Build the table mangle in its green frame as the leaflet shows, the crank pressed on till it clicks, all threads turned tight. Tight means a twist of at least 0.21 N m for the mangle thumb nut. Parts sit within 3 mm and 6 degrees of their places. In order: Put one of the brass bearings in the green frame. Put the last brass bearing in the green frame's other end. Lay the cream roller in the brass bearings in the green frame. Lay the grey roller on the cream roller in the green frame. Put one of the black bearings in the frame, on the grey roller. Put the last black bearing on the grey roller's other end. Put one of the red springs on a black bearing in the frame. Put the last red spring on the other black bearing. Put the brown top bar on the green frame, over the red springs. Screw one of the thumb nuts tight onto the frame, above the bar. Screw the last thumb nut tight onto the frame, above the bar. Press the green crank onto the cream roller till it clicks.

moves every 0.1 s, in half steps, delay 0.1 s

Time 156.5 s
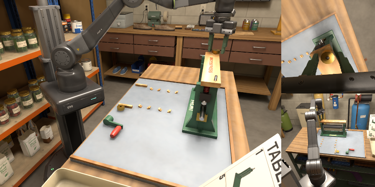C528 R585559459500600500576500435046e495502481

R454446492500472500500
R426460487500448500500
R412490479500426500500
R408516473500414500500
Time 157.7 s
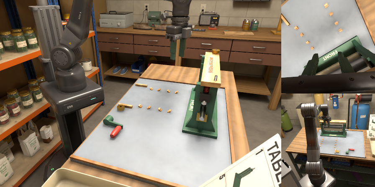C528 R538562445500600501567499574046e457471477

R414530474497414501500
R414530474500416500500
R416530474500416500500
R418530475500416500500
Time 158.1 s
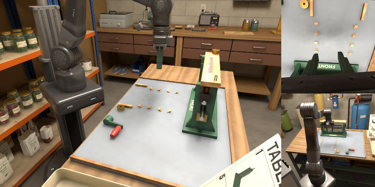C528 R520569440500600500509500600046e446467476

R418528475500418500500
R418530475500418500500
R420532476500418500500
R420536476498420499500
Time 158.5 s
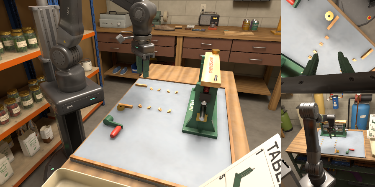C528 R502576434500600501449500586046e438465475

R420546476498420499500
R427560478499426502500
R441572481499438502500
R460572486500458500500
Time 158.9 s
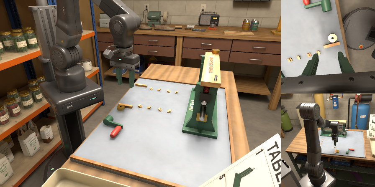C528 R485587429500600500410500543046e435464473

R480558495500480500500
R494536500
hold
R498500499
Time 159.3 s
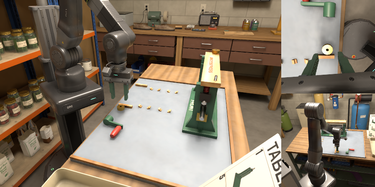C528 R480600427500600501403500524046e442467467

hold
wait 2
R499500502
R501502503
R502502501
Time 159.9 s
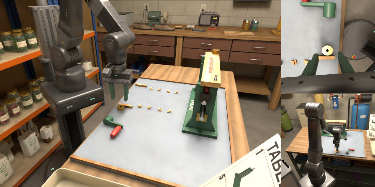C528 R480600427500600500403500525046e442467467

hold
hold
hold
R498512499
R498528499
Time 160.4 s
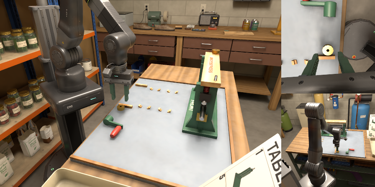C528 R480600427500600500403500525046e443467467

R498538499
R500542500498502499500
R500536500
R499526502
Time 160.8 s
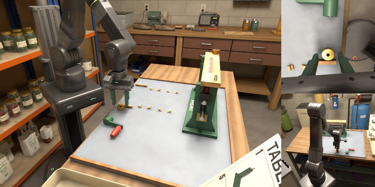C528 R480609427500600500403500526046e451471463

R497512501
hold
hold
hold
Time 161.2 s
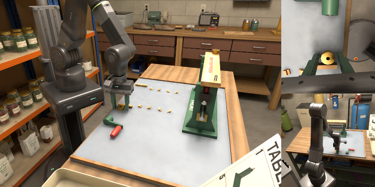C528 R480611427500600500403500526046e452472462

R500500500500500500480
hold
hold
R497498501
hold
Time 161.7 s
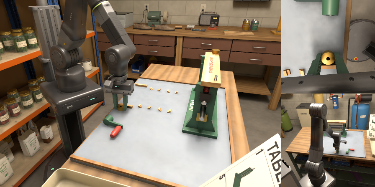C528 R480612427500600500403500526030e452472462

hold
R498488499501500498494
R498470499
R510448497500496500500
R528428487500488500500
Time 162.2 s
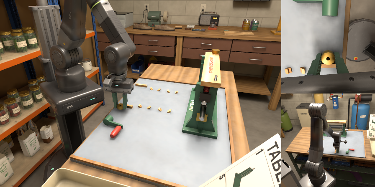C528 R480609427501600500403501526030e449470463

R551420476500478500500
R572424466500470500500
R587428459500464500500
R592432456500462500500
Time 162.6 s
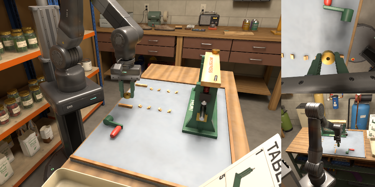C528 R491592422500600500401500511030e444468467

R594434457500462500500
R594436457500462500500
R593436454500462500500
R592436456501462498500
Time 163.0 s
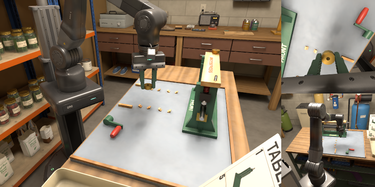C528 R512578412500600500402500482030e451471463

R592436456501462498500
R592434456499462497500
R593434454499462497500
R593436454500462500500
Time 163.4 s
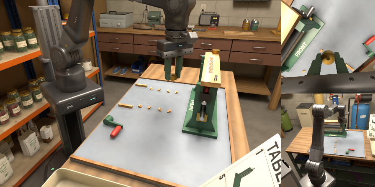C528 R535562401500600500413500451030e466481456

R590446456500464500500
R588460457501468498500
R575476461499476497500
R553500470499486497500
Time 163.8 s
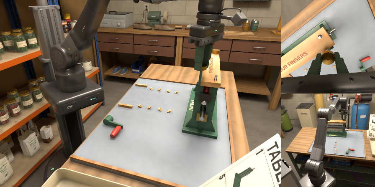C528 R552553392499600501427500432030e479494449

R529512483
R509508493500498500500
hold
hold
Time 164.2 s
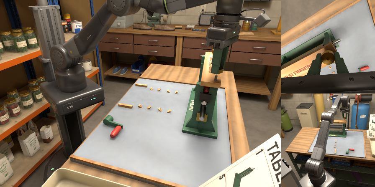C528 R561554388500600500432500427030e488506445

hold
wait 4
R496504501
R496510501499502497500
R497512501
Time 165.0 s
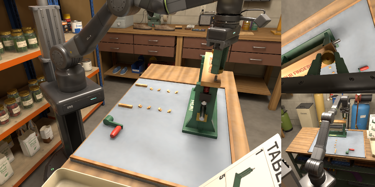C528 R561554388500600500432500427030e488506445

R497512501
R497514501
R496514501
R496506501
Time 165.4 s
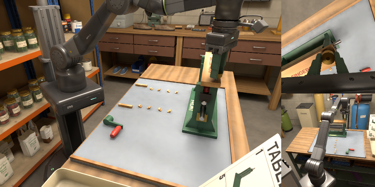C528 R561558388500600500431500427030e487505445

hold
hold
R496500501500548500500
R496500501500598500500
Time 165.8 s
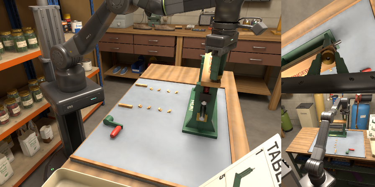C528 R561559388501600500428500430030e487505445

R496500501500616500500
R496502501500616500500
R496502501500618500500
R496502501500618500500
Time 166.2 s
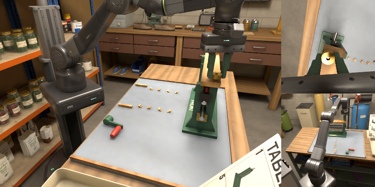C528 R561559388500600500402500520030e487505445

R497500501500618500500
R497500501500618500500
R497500501500616500500
R497500501500616500500
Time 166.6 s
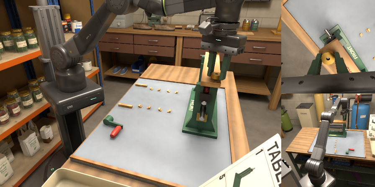C528 R561559388500600500445500583030e487505445

R496500501500618500500
R496500501500618500500
R497500501500618500500
R497500501500618500500
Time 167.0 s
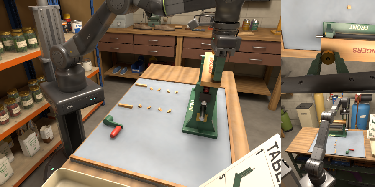C528 R560559388500600500529500596030e487505445

R497500501500616500500
R497500501500616500500
R496500499500618500500
R496500499500618500500
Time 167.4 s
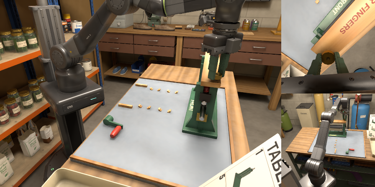C528 R561559388500600500592500538030e487505445

R496500499500618500500
R497500501500618500500
R497500501500618500500
R496500501500616500500
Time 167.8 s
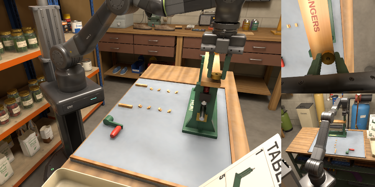C528 R561559388500600500588500452030e487505445

R496502501500616500500
R496502499500618500500
R496500499502618501500
R496500501500610500500
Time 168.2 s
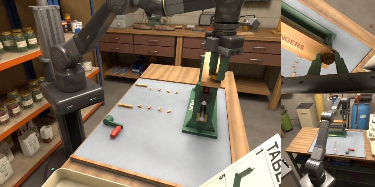C528 R561559388500600500519500402030e487505445

R496500501500568500500
R496500501500524500500
hold
hold
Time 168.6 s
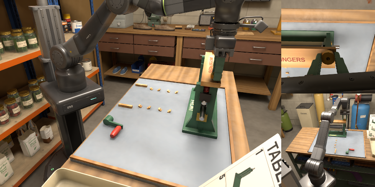C528 R561559388501600500477500403030e487505445

R496502501500500500511
hold
hold
hold
R498496499500492500500
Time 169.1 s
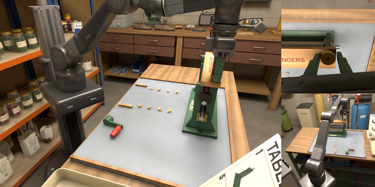C528 R560560388500600500477500403041e487505445

R497496501500452500500
R497498501500410500500
R497496501501392498500
R497498501501388498500
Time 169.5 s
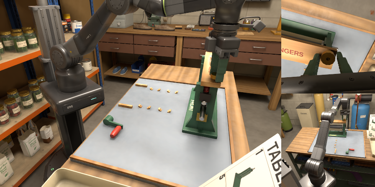C528 R561559388500600500512500401041e487505445

R496498499500388500500
R496498501500388500500
R497498501500388500500
R496496501500388500500
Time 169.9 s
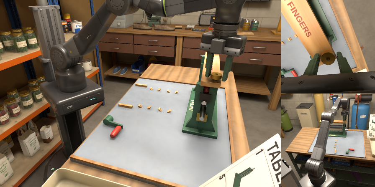C528 R561560388500600501582501443041e487505445

R496498501500388500500
R498498499501388498500
R497498501501388498500
R496498501500388500500
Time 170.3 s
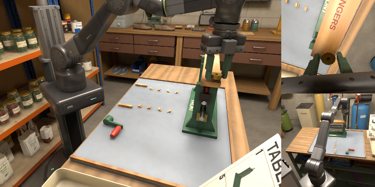C528 R561559388500600500597500524041e487505445

R496498501500388500500
R498498499500388500500
R498498499500390500500
R497498501500390500500
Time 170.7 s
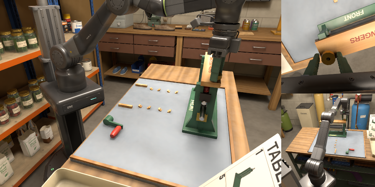C528 R560559388499600500547500588041e487506445

R497498501500388500500
R496498501500388500500
R496498501500388500500
R497498501501388498500
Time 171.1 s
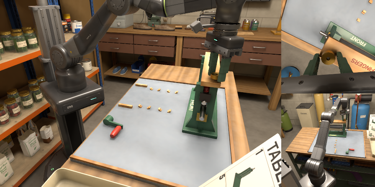C528 R561559388499600500465500594041e488506445

R497498501501388498500
R496498499500388500500
R496498501500388500500
R497498501500388500500
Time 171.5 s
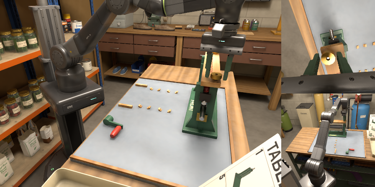C528 R560559388500600500403500526041e487505445

R497498501501388498500
R497498501501396498500
R496498501500436500500
R496498501500478500500
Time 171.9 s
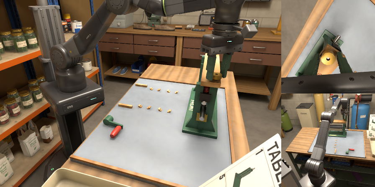C528 R561559388500600500410501456041e487505445

hold
hold
R498498499500500500485
hold
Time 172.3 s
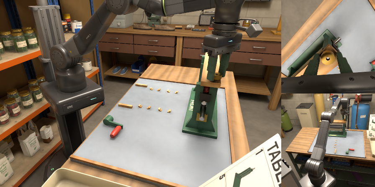C528 R560559388500600500415500447041e487505445

hold
hold
hold
hold
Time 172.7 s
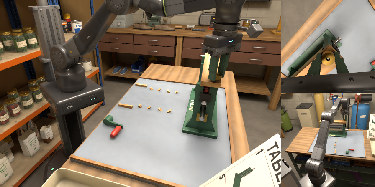C528 R561559388500600500415500447031e487505445

R496498501500508500494
R496498501500546500500
R496498501498588499500
R496498501498608499500
R497498501500612500500
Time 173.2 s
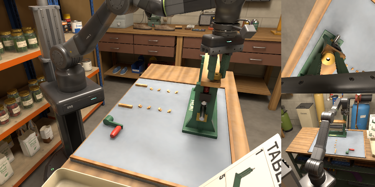C528 R561559388500600500402500479030e487505445

R497498501500612500500
R497498501500612500500
R497498501500612500500
R497498501500612500500
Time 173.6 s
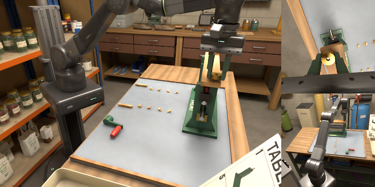C528 R560559388500600500419500559030e487505445

R497498501500612500500
R497498501500612500500
R497498501500612500500
R498498499500612500500
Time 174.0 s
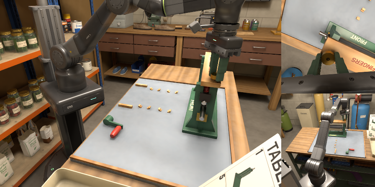C528 R560560388500600500491500600030e487505445

R498498499500612500500
R498498499500612500500
R498498499500612500500
R498498499500612500500
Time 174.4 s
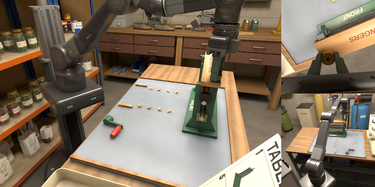C528 R560560388500600500568500573030e487505445

R498498499500612500500
R498498499500612500500
R496498499500612500500
R496498499500612500500
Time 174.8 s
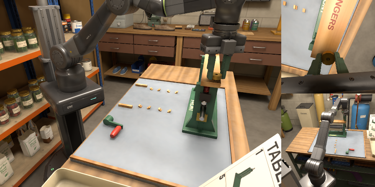C528 R561560388500600500600500498030e487505445

R496498499500612500500
R496498499500612500500
R496498499500612500500
R496498499500612500500
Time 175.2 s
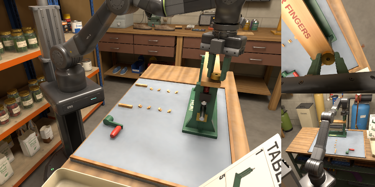C528 R561560388500600500565500424030e487505445

R496498501500614500500
R496498501500606500500
R496498501500564500500
R496498501500522500500
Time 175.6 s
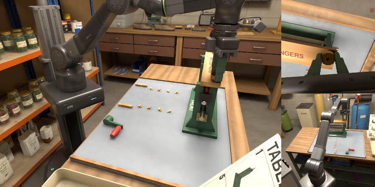C528 R561560388501600500487500401030e487505445

hold
hold
R496498501500500500511
hold
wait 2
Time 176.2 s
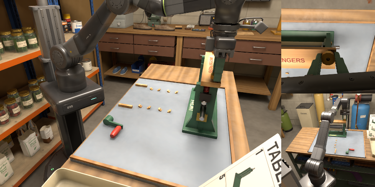C528 R561560388501600500477500403030e487505445

hold
hold
R497498501500492500500
R497498501500454500500
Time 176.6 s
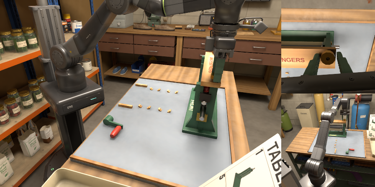C528 R561560388500600500478500402041e487505445

R497498501500412500500
R496498501500392500500
R496498501500388500500
R497498501501388498500
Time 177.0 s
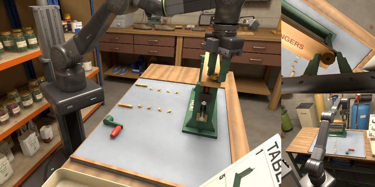C528 R560560388500600500542500409041e487505445

R497498501503388499500
R496498499500388500500
R496498499500388500500
R497496501500388500500
